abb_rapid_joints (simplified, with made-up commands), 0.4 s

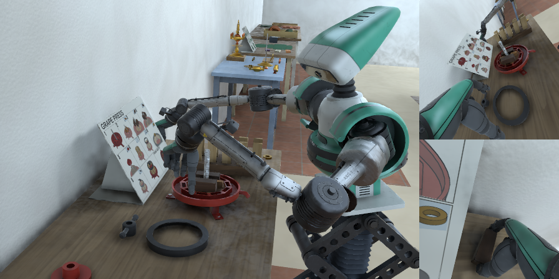R joints 79 61 -78 50 76 -42 36, 638 -582 26, 13 16 -98, 78 -62 0, 75, tips 15 4 125, 23 94 125, 7 94 125, -10 40 61, -21 40 55. L joints 73 50 -41 92 98 -89 -38, 528 202 214, 1 0 -100, -25 97 -1, 96, tips 15 9 124, 24 -102 125, 7 -102 125, -10 -40 66, -22 -39 59. Torso joints 215. Base. Camera 565 1303 697, -8 -94 -32, -100 7 4
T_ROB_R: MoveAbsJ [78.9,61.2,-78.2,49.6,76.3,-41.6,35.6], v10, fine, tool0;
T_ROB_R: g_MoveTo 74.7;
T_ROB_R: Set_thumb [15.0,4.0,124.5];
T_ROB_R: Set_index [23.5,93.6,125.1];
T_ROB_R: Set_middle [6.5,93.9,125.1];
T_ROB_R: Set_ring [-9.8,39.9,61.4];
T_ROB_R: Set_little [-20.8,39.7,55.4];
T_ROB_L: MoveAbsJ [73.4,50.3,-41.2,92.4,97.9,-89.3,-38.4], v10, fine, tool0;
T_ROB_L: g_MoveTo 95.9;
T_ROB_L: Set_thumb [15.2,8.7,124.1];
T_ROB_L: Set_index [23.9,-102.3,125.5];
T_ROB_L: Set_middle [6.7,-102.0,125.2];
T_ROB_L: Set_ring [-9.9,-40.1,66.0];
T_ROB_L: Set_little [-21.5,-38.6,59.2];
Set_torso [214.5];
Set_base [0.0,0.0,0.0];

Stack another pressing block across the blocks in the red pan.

T_ROB_R: MoveAbsJ [81.3,63.0,-77.3,52.4,75.0,-45.0,36.3], v80, fine, tool0;
T_ROB_R: g_MoveTo 59.8;
T_ROB_R: Set_thumb [16.1,25.1,123.4];
T_ROB_R: Set_index [22.8,82.0,125.6];
T_ROB_R: Set_middle [6.5,83.3,124.4];
T_ROB_R: Set_ring [-9.8,40.3,58.1];
T_ROB_R: Set_little [-21.0,40.2,53.1];
T_ROB_L: MoveAbsJ [73.3,50.4,-41.1,92.5,98.0,-89.2,-38.4], v10, fine, tool0;
T_ROB_L: g_MoveTo 95.5;
T_ROB_L: Set_thumb [15.3,8.2,124.4];
T_ROB_L: Set_index [24.1,-102.1,125.3];
T_ROB_L: Set_middle [6.7,-102.2,125.1];
T_ROB_L: Set_ring [-9.9,-40.1,65.6];
T_ROB_L: Set_little [-21.3,-38.6,59.2];
